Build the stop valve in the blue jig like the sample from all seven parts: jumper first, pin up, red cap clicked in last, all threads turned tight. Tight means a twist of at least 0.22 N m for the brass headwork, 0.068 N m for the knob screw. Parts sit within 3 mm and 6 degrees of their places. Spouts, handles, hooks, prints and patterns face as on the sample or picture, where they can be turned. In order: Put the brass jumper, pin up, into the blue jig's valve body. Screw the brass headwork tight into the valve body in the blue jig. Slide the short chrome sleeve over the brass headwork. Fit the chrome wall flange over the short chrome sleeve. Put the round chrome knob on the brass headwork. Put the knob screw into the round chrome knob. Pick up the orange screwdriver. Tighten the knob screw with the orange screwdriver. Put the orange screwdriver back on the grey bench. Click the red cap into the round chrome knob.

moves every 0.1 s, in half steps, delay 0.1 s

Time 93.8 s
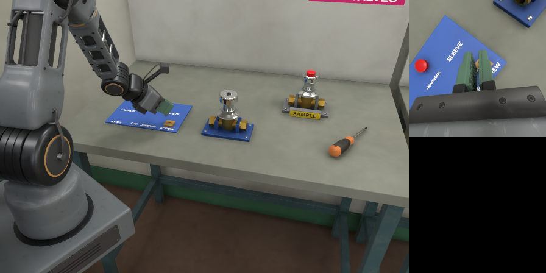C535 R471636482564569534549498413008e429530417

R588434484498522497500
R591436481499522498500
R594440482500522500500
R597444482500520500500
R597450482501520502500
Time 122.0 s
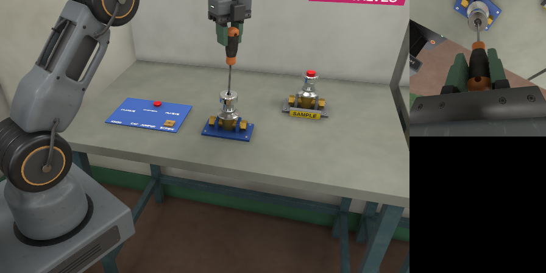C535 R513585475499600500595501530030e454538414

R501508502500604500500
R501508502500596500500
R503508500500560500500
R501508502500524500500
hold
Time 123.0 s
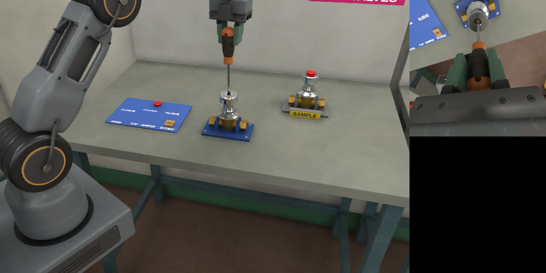C535 R514585475499600499593500463030e455539414

R497498500500398500500
R497500500500394500500
R500500500500394500500
R499498498500394500500
R499498498500394500500
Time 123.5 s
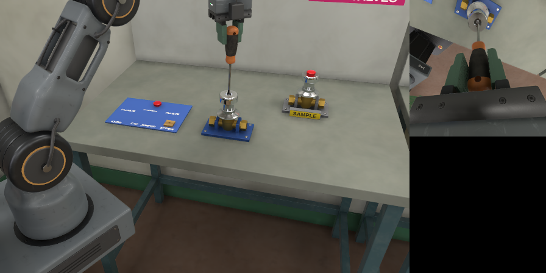C535 R513584475500600500585501553030e454538414

R499500498500394500500
R499500498500394500500
R499500498500394500500
R500500497500394500500
R500500497499394498500
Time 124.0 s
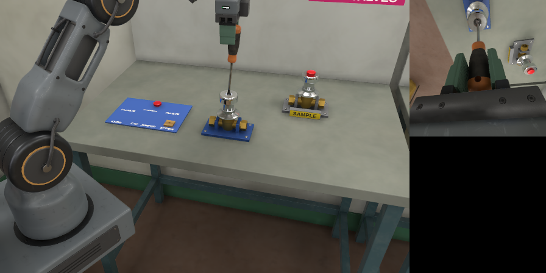C535 R513584474499600500493500600030e454537413

R500500497499394498500
R499498498500394500500
R502500499500394500500
R503500498500394500500
R502500499500392500500
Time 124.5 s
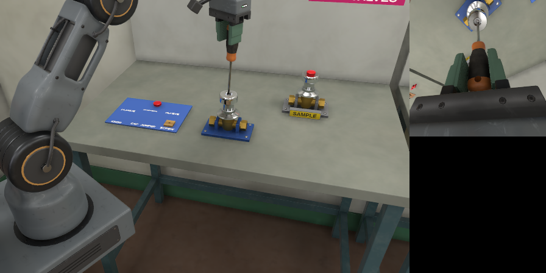C535 R513584474499600500419500558030e454537413

R502500499500392500500
R503500500499394498500
R503500500499394498500
R501498502500394500500
R500498500500394500500
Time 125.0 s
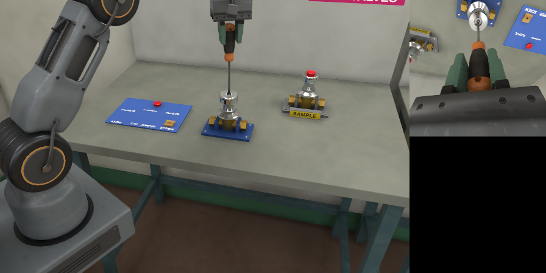C535 R514584474499600499406499465030e454538413

R503498500500394500500
R503500500500400500500
R501500502500436500500
hold
hold
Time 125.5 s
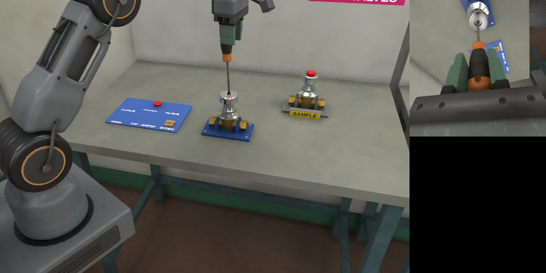C535 R514584474499600499458499409030e455538414

R500500500500500500500
hold
R499502498
R499506498
R499508498
R500508500500506500500
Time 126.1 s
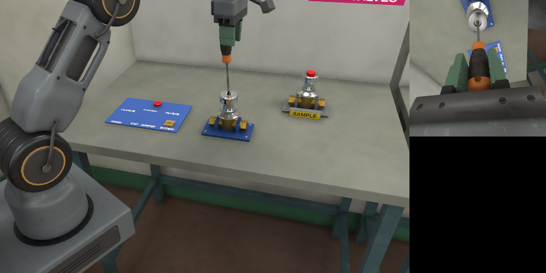C535 R514585474499600500458499409030e454538413

R502508499500542500500
R500508497500584500500
R499508498500604500500
R499508498498608501500
R500508500498608501500
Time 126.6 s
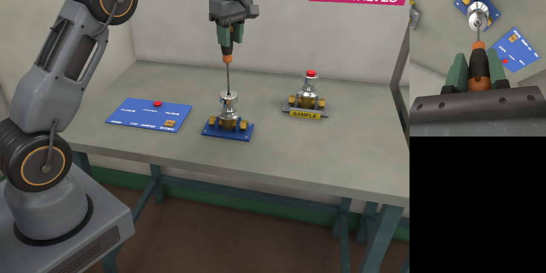C535 R514585474500600500410500457030e454537413

R500508500498608501500
R498508501498608501500
R498508501498608501500
R498508501500608500500
R498508501500602500500
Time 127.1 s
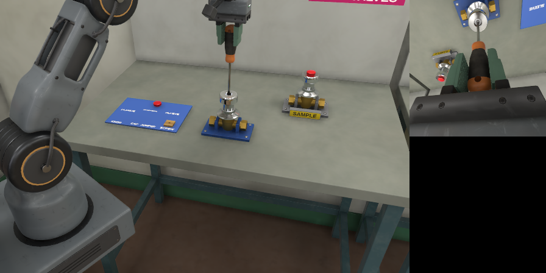C535 R513585474500600500414500551030e454537413

R498508501498578501500
R501508502498554501500
R500508500498540501500
R500508500500536500500
R500508500500536500500
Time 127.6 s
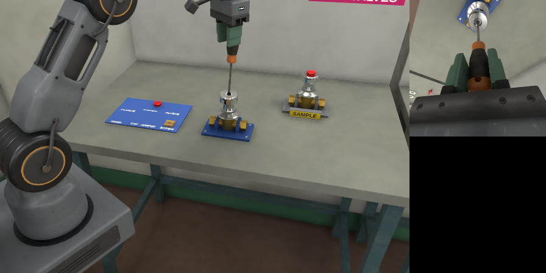C535 R513585474500600500453500589030e453537413

R501508502498536501500
R501508502498536501500
R501506502500536500500
R500506500500536500500
R500506500500536500500
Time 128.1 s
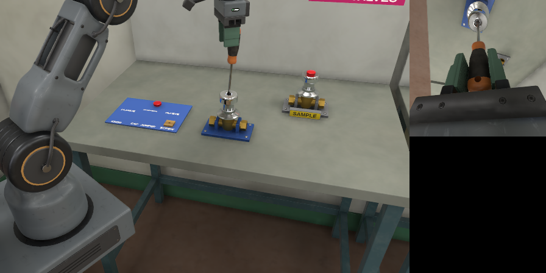C535 R513586474500600500481500598030e454537413

R501506502498536501500
R501506502498536501500
R501506502500536500500
R500506500500536500500
R500506500500536500500
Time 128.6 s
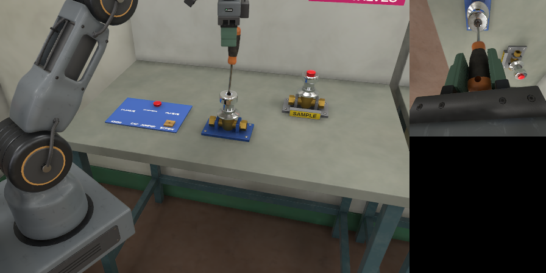C535 R513586474500600500514500599030e454537413

R501506502500536500500
R501506502500536500500
R501506502498542501500
R501506502498566501500
R501506502500592500500
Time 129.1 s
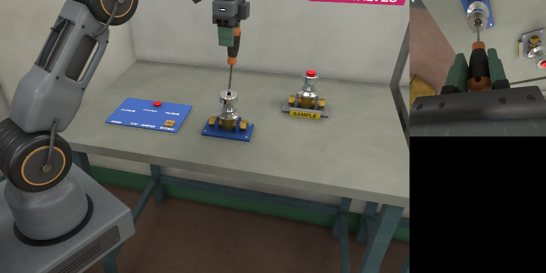C535 R513586474499600499553501585030e454538413

R501506502500604500500
R501506502500606500500
R503506500500608500500
R503506500500608500500
R503506500501608502500
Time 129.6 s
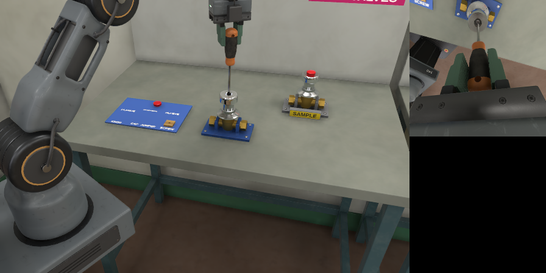C535 R513586475500600500600500496030e454538414

R503506500500602500500
R503506500500566500500
R501506502
hold
hold
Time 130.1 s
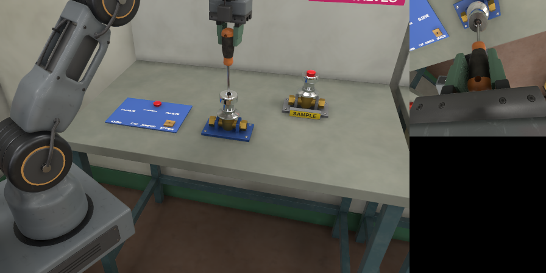C535 R514586475499600500591500458030e454538414

R501498502
R500490500500494500500
R500490500500458500500
R497494500500418500500
R498500501500398500500
R498500501500394500500
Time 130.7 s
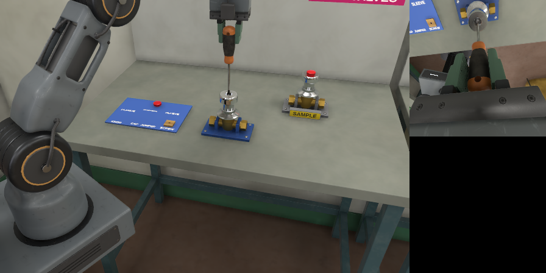C535 R513584475499600499600501507030e454538414

R499498498500394500500
R499498498500394500500
R499500498500394500500
R499500498500394500500
R499500498500394500500
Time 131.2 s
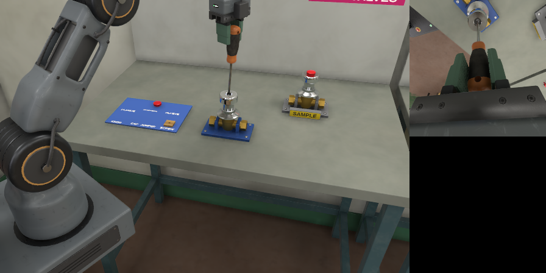C535 R513584475499600500558501581030e454538413

R499498498500392500500
R499500498500392500500
R500500497500394500500
R502500499499394498500
R502500499499394498500
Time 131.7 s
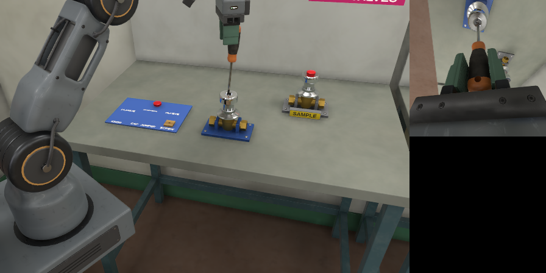C535 R513584474499600500465500593030e454537413

R500500500500394500500
R502500499500392500500
R502500499500394500500
R502500499500394500500
R502498499500394500500
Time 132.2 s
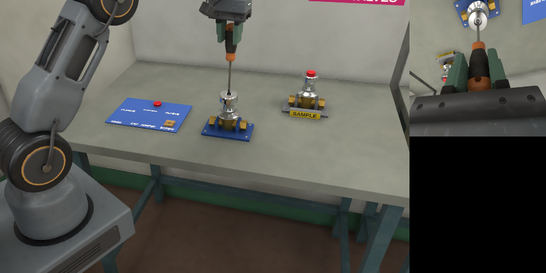C535 R513584474499600500403499523030e454537413

R502498499500394500500
R503500500500394500500
R503500500500394500500
R501500502500394500500
R501498502502400499500
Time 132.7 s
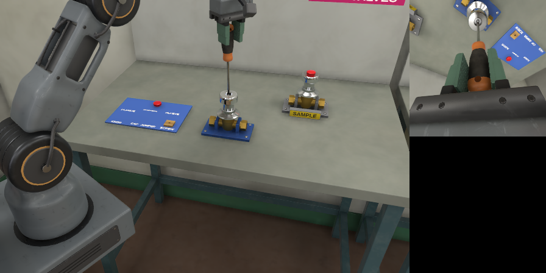C535 R514584474499600499427499432030e455538413

R500498500502436499500
hold
R500500500
R501500502500500500500
hold
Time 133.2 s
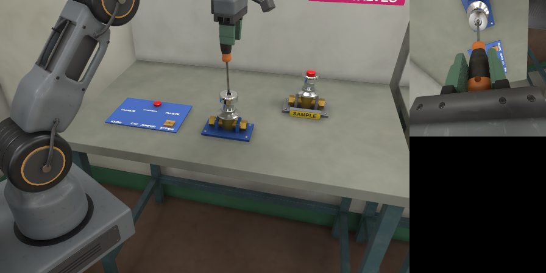C535 R514584474499600500458500409030e454538413

hold
R499504498
R499508498
R499508498
R499506498500506500500
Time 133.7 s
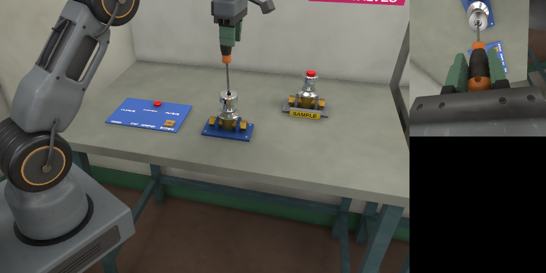C535 R514585474499600500458500409030e454538413

R499506498500542500500
R499504498498582501500
R500504500498604501500
R499504498498608501500
R499504498500608500500
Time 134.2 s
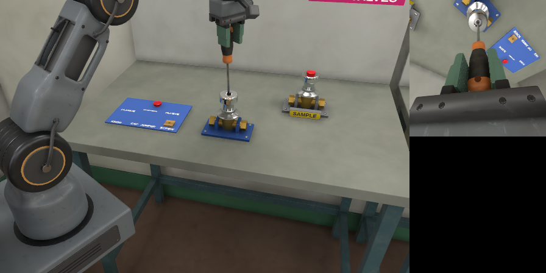C535 R514586474500600500410500457030e454537413

R497504500500608500500
R498504501498608501500
R498504501498608501500
R498504501501608502500
R498504501501606502500
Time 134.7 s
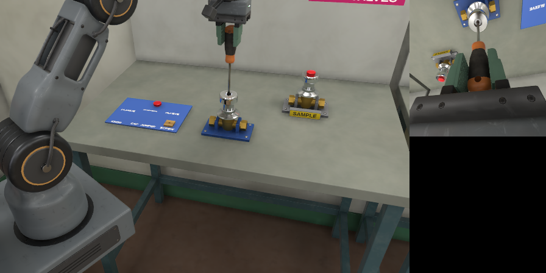C535 R513586474500600500420500560030e453537413

R498504501501608502500
R498504501498604501500
R498504501498578501500
R500504500498552501500
R500504500500540500500
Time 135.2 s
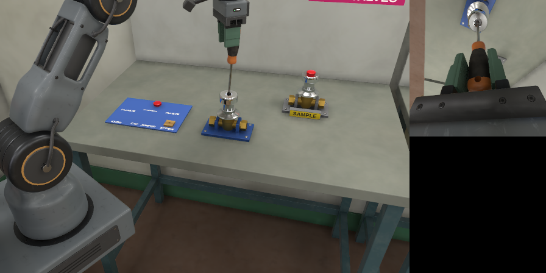C535 R513586474500600500475500597030e453537413

R500504500500536500500
R500504500498536501500
R501504502498536501500
R500504500498536501500
R500504500500536500500
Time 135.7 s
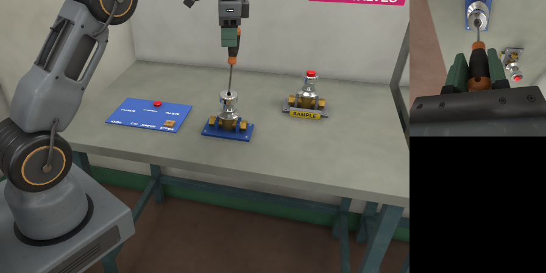C535 R513586474500600500508500600030e454537413

R500504500500536500500
R500504500498536501500
R501504502498536501500
R500504500500540500500
R500504500500564500500
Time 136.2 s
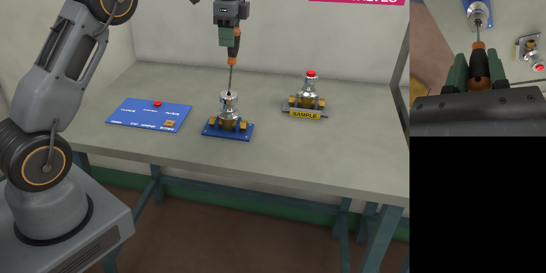C535 R513586474500600500541500591030e454537413

R501504502500590500500
R501504502500604503500
R503504500500608503500
R503504500500608500500
R501504502500608500500
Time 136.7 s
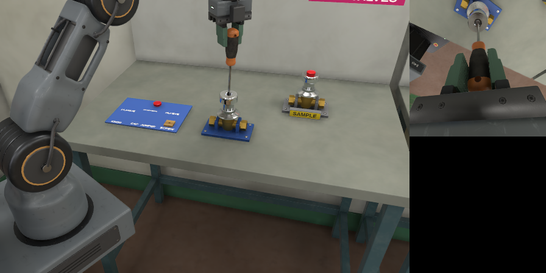C535 R513586475499600500597501524030e454538413

R501504502500608500500
R502504499500600500500
R502504499500564500500
hold
hold
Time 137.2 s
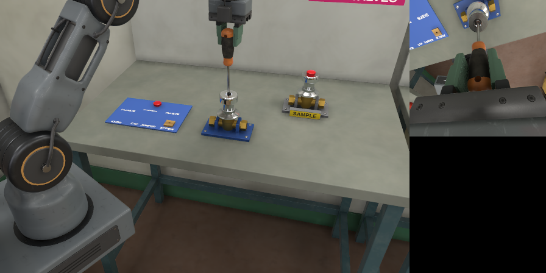C535 R514586474500600500591500458030e454538413

hold
R500496500
R500490500498494501500
R500490500500458500500
R498496501500418500500
R498498501500398500500
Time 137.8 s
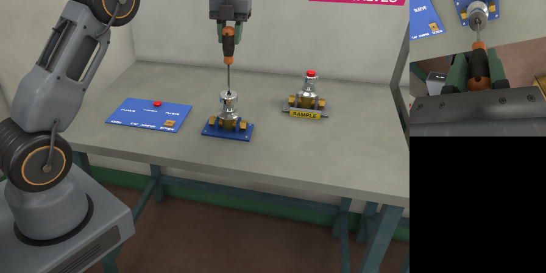C535 R513585475499600500599501487030e454538414

R498500501500394500500
R499500498500394500500
R499498498500394500500
R499498498500394500500
R499500498500394500500
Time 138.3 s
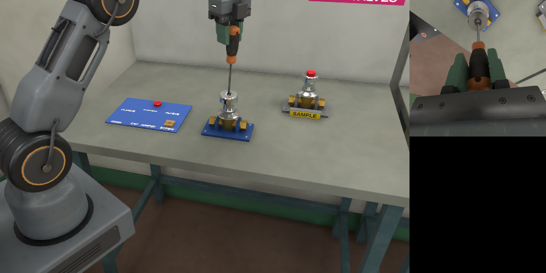C535 R513584474499600500566501575030e454538413

R499500498500394500500
R499500498500394500500
R499500498500394500500
R502500499500392500500
R502500499500392500500
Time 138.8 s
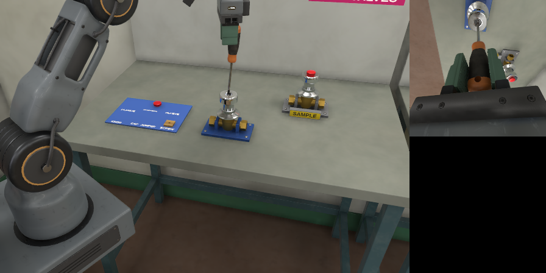C535 R513584474499600500474500597030e454537413

R502500499500394500500
R500500497499394498500
R502500499499394498500
R500498500500394500500
R502498499500394500500
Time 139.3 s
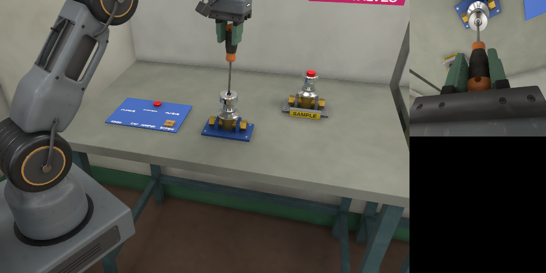C535 R513585474499600499405500532030e454537413

R502500499500394500500
R503500500500394500500
R501500502500394500500
R503498500500394500500
R501498502500392500500
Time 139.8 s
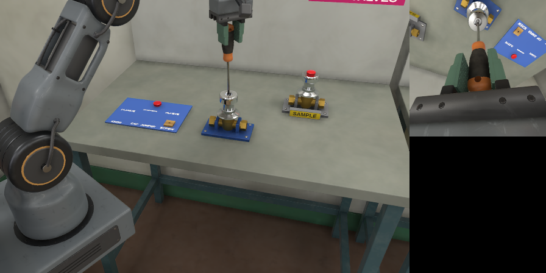C535 R514584474499600499427499432030e454538413

R501500502500400500500
R500500500500436500500
hold
hold
hold
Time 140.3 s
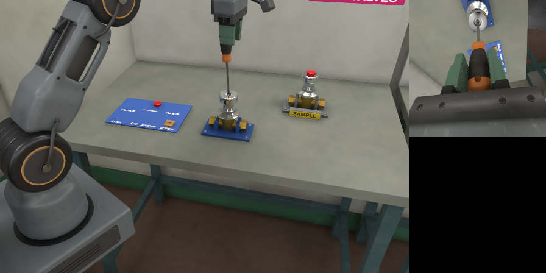C535 R514585474499600499458499409030e455538413

R500502500
R500506500
R500510500
R500508500500506500500
R500504500500542500500
R500504500500582500500
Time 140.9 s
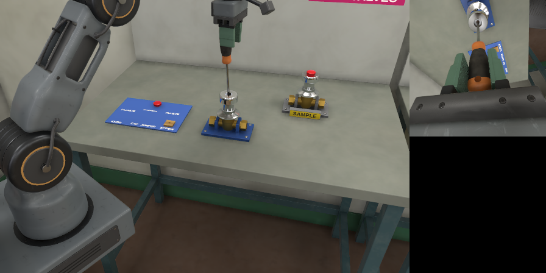C535 R514586474499600499440499420030e454538413

R499504498500602500500
R499504498500608500500
R498504501500608500500
R498504501500608500500
R498504501500608500500
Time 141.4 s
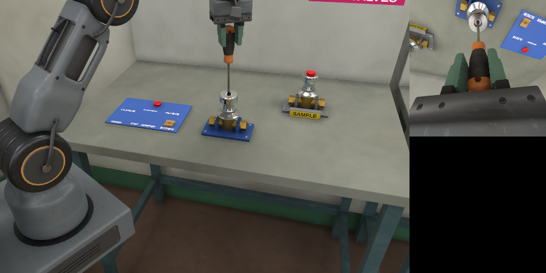C535 R513586474500600499400500505030e454537413

R498504501500608500500
R498504501500608500500
R498504501500608500500
R501504502501608502500
R501504502501608502500
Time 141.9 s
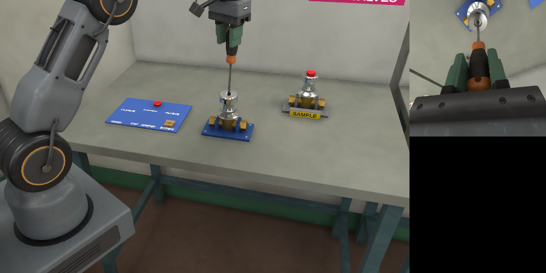C535 R513586474499600499440500580030e454537413

R500504503500608500500
R500504503500602500500
R500504503500578500500
R501504502500552500500
R500504500500540500500
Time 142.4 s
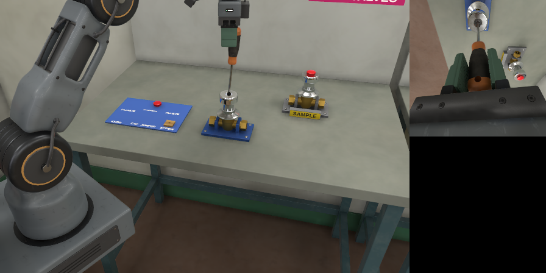C535 R513586474499600499514501599030e454538413

R500504500500538500500
R501504502500536500500
R501504502500540500500
R501504502500566500500
R501504502500592500500
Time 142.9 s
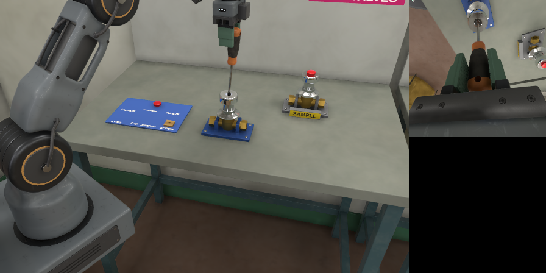C535 R513586475499600499553501585030e454538414

R501504502500604500500
R501504502500606500500
R503504500500608500500
R503504500500608500500
R503504500500608500500
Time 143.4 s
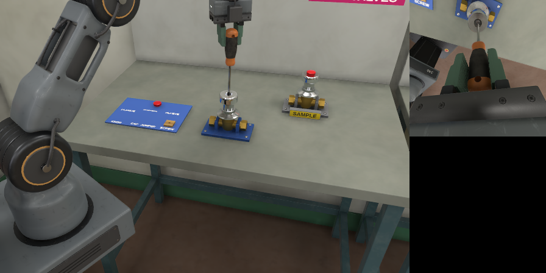C535 R514586475499600499600501496030e454538414

R503504500500602500500
R502504499500564500500
R500504500500524500500
hold
hold
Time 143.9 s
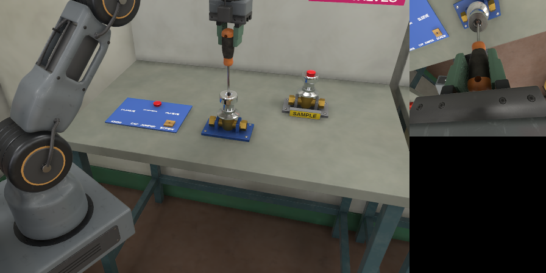C535 R514586475499600499591500458030e454538414

R500496500
R500490500500494500500
R500490500500456500500
R498496501500418500500
R498500501500398500500
R497500500500394500500
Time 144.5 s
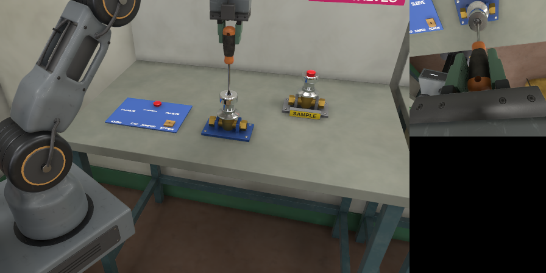C535 R514585475499600499600501507030e454538414

R499498498500394500500
R499500498500394500500
R499500498500394500500
R499498498500394500500
R499498498500394500500
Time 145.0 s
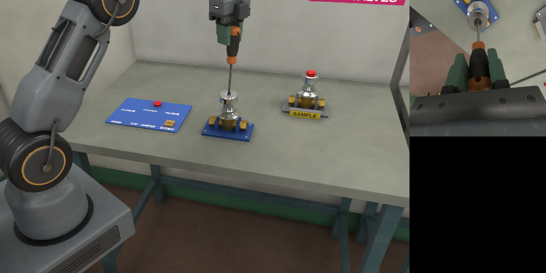C535 R513585475499600499550501587030e454538413

R499500498500394500500
R499500498500392500500
R502500499500394500500
R502500499500394500500
R502500499500394500500
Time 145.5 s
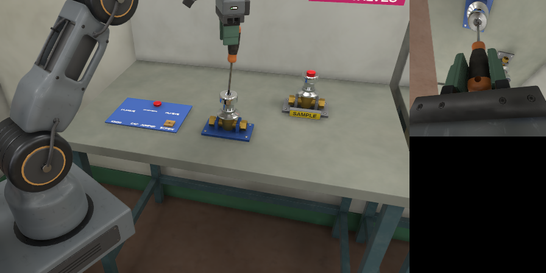C535 R513585474499600500465500594030e454538413

R500500497500394500500
R500500497499392498500
R502500499499394498500
R500498500500394500500
R503500500500394500500
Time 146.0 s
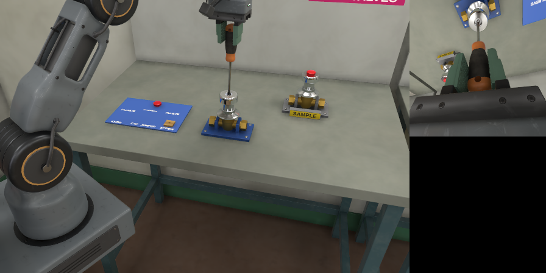C535 R513585474500600499403500523030e454537413

R503500500500392500500
R503500500500392500500
R501498502500394500500
R500498500500394500500
R500498500500402500500
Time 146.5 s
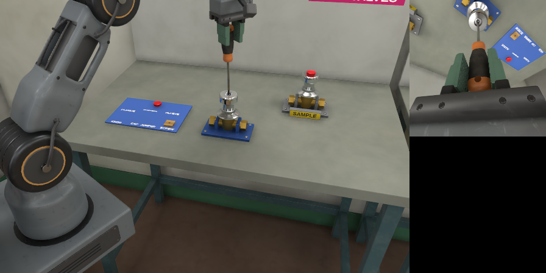C535 R514585474499600499434499424030e454538413

R500500500500438500500
R500500500500476500500
hold
hold
R500502500
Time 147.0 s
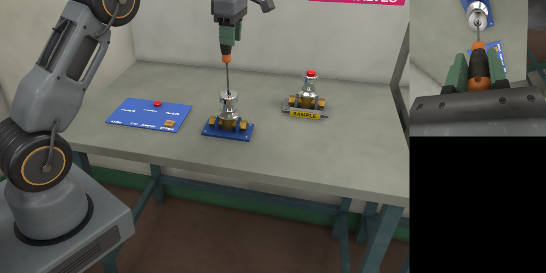C535 R514585474499600499458499409030e454538413

R500506500
R500508500
R500508500500506500500
R500506500500544500500
R500504500500584500500
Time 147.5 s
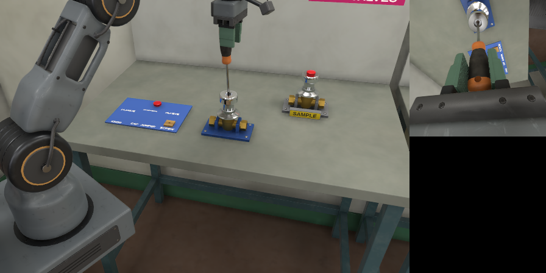C535 R514586474499600499447499415030e454538413

R499504498500602500500
R499504498500606500500
R499504498500608500500
R500504500500608500500
R498504501500608500500
